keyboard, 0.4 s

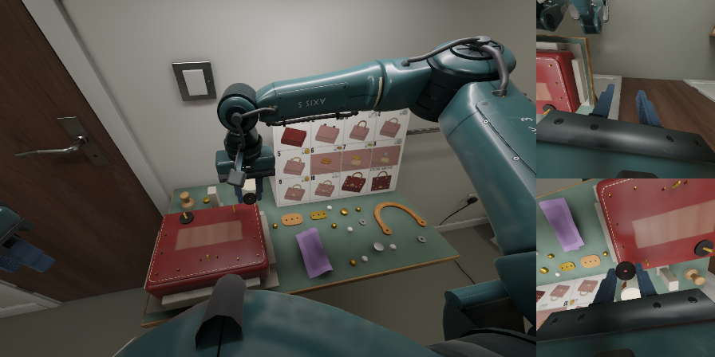R -44 329 294, 1 100 0, -98 1 -19, 33. L -393 309 129, -1 100 0, -100 -1 -2, 39. Base. Head -10 43. Camera 481, 0 68 73, 100 0 0

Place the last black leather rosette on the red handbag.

R> a36 r15 w6 x33
